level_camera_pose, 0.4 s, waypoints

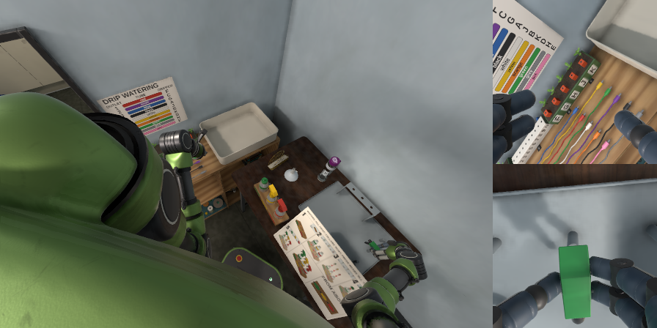R 640 979 106, -10 98 18, -85 0 -52, 17, tips 0 -17 144, 12 18 146, -12 17 147. L -236 631 489, -32 62 72, 72 65 -25, 66, tips 0 42 145, 12 -41 147, -12 -41 146. Base. Camera 1069, 0 86 52, 100 0 0
R660745277490598518415500448017t500500500i500500500m500500500 L441658372468562572572565475066t500500500i500500500m500500500 B500500500

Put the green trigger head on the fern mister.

R660743277489598518415500448002t500525488i500481492m500477490 L441658372469563571572565475067t500501500
